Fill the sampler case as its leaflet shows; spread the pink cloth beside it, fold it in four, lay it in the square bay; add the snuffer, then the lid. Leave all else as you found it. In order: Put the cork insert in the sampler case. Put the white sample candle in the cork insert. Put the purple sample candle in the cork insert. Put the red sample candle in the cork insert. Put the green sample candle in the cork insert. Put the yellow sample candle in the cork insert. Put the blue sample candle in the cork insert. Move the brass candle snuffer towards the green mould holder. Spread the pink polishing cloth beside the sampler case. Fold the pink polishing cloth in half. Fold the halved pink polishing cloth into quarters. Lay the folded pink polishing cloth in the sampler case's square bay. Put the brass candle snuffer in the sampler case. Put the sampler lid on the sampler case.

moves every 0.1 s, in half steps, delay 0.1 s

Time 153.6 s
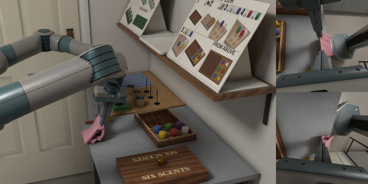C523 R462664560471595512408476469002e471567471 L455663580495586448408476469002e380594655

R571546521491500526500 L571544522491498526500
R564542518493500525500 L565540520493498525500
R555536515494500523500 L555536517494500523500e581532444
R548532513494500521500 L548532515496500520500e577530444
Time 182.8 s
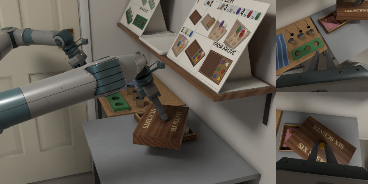C523 R525651554540591511529499404027e475573463 L447644627553585497496500400026e334593663

R509508641502422499500
R507510627504430499500
R504508605504442499500
R502504570503462497500
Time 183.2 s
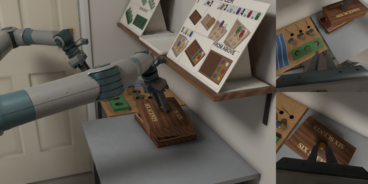C523 R526653576531591527566500424027e474582477 L447644627553585497496500400026e334593663

R501500537501480498500
hold
R499496502
R498498499500498500500
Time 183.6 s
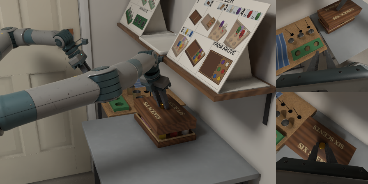C523 R527653583528591531574500433027e472587484 L447644627553585497496500400026e334593663

hold
hold
hold
R499496496502500499500
hold
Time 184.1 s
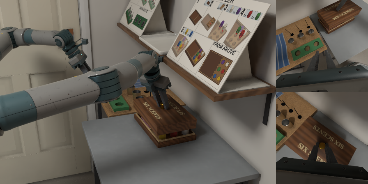C523 R527654583528591531575500434027e472587484 L447644627553585497496499400026e334593663

hold
hold
R492508502498500494500
R489520505497500489500
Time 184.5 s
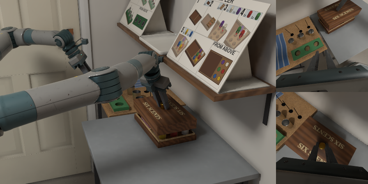C523 R527654583528590532575500434027e472587484 L447644627553585497496500400026e334593663

R488528508496500487500
R491526505
R498518499
R505512494
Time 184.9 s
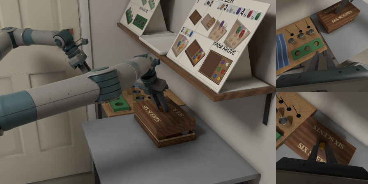C523 R526658584533589530575494434027e471588485 L447644627553585497496499400026e334593663

R508506491
R510506491501502504500
R508508493502502506500
R505510494503500510500
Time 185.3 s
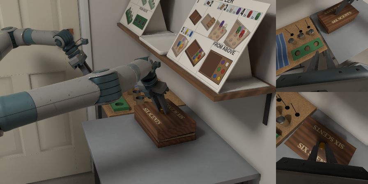C523 R527660584533589530575494434027e472589485 L447644627553585497496500400026e334593663

R503512495
R499512496501502504500
R498508499
hold
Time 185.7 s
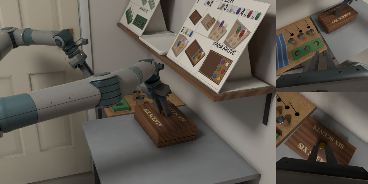C523 R528662584529590531575499434027e472592485 L447644627553585497496500400026e334593663

hold
hold
R497502497500500500523
hold
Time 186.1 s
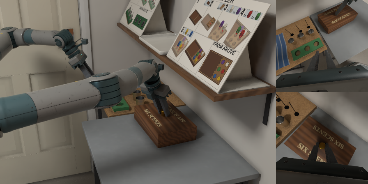C523 R528663584529590531575499433027e472592485 L447644627553585497496500400026e334593663

hold
hold
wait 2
R493484496
R483470493
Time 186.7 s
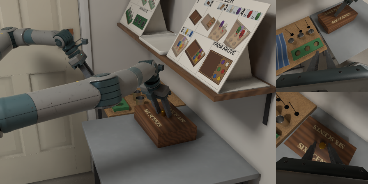C523 R527663584529590531575499433050e472593485 L447644627553585497496499400026e334593663

R462446486
R442432480 L497496497
R419430472
R402438467e507432448
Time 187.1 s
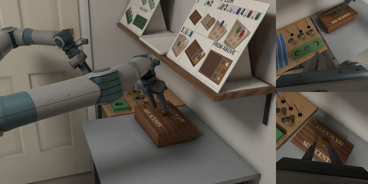C523 R522656582530590531575499433050e473587481 L447644627553585497496499400026e334593663

R394448465e504434451
R395454464
R410462471
R432470476
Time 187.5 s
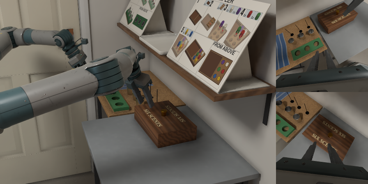C523 R506647577530590531574499433050e474576473 L447644627553585497496499400026e334593663

R458482485
hold
hold
hold
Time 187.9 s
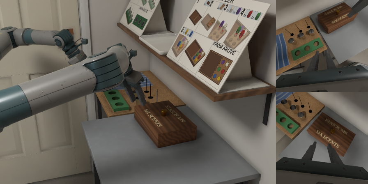C523 R499645575530590531575499433050e474571469 L447644627553585497496499400026e334593663

hold
hold
hold
hold
